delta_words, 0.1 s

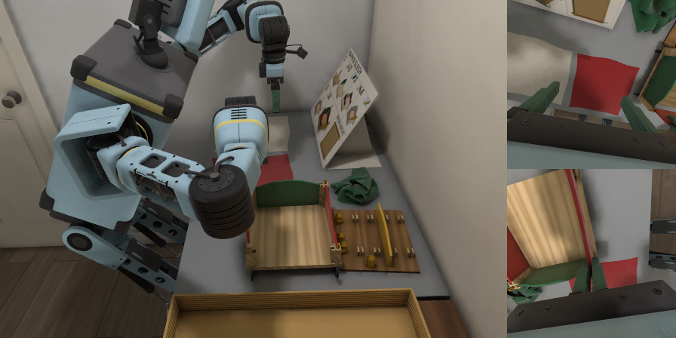R -58 613 800, 0 100 -1, -100 0 1, 5. L 31 516 1091, -1 100 1, -1 1 -100, 110. Base. Camera 1527, -4 58 81, 100 7 0

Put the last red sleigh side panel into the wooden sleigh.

R down 5 close 5
